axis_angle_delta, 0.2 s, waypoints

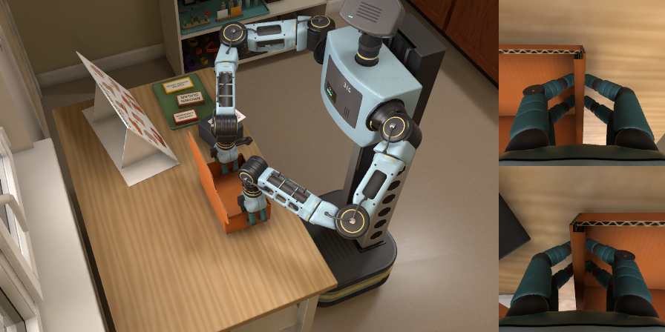R 461 -93 31, 0 -5 -100, -1 100 -5, 3, tips 18 -9 130, 19 10 130, -19 10 130, -19 -9 130. L 460 136 47, 0 5 -100, -1 100 5, 4, tips 19 7 126, 19 -13 128, -19 -13 128, -19 7 126. Base. Camera 868 1011 1477, -26 -58 -77, -92 39 1

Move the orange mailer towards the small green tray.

right position: 0.3 0.3 -0.9; rotation: 0.32 -0.93 -0.18 0.3; gripper: 0.0; thumb: 0.0 2.1 -1.2; index: 0.0 -3.0 -1.8; middle: 0.0 -2.7 -1.6; ring: 0.0 2.9 -1.9
left position: 0.3 0.2 -0.9; rotation: -0.02 0.12 -0.99 0.5; gripper: 0.0; thumb: 0.0 -1.1 -0.6; index: 0.0 1.5 -0.6; middle: 0.0 1.6 -0.7; ring: 0.0 -2.2 -1.5
base: 0.0 0.0 0.0
